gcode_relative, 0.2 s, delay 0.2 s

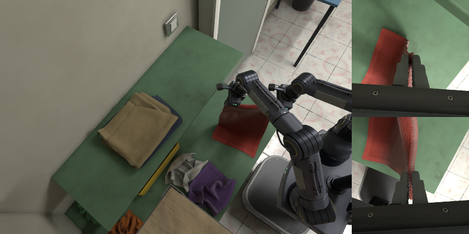R 400 -115 1042, 21 11 -97, 47 -88 0, 5. L 588 -13 1043, 22 11 -97, 47 -88 0, 5. Base. Camera 410 489 2070, 31 -27 -91, -80 -59 -10

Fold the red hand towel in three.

T1 G91 G1 X1.7 Y0.4 Z20.7 A-1.0 B-0.2 C5.7 S7.1
T2 G91 G1 X-10.4 Y15.0 Z20.0 A-1.2 B-0.4 C5.8 S0.3
